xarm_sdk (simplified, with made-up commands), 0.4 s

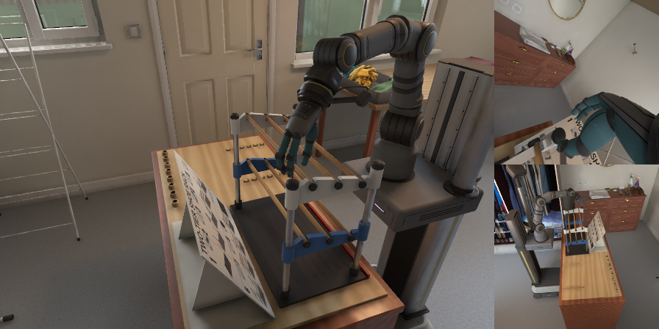R 523 239 400, 11 7 -99, 85 51 13, 46, tips 13 10 105, 20 68 106, 5 68 105. Base. Camera 759 690 704, -25 -82 -51, -95 31 -2
arm.set_servo_cartesian([523.5, 238.5, 399.7, 172.6, -0.4, 120.9])
arm.set_gripper_position(483)
arm.move_thumb(12.8, 9.9, 104.7)
arm.move_index(20.1, 68.4, 105.8)
arm.move_middle(5.1, 68.3, 105.1)
base.move(0.0, 0.0, 0.0)

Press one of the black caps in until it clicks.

arm.set_servo_cartesian([526.6, 236.8, 401.3, 167.5, -2.6, 101.5])
arm.set_gripper_position(481)
arm.move_thumb(12.9, 9.8, 104.7)
arm.move_index(20.1, 67.9, 105.3)
arm.move_middle(5.3, 68.1, 105.0)
base.move(0.0, 0.1, 0.0)
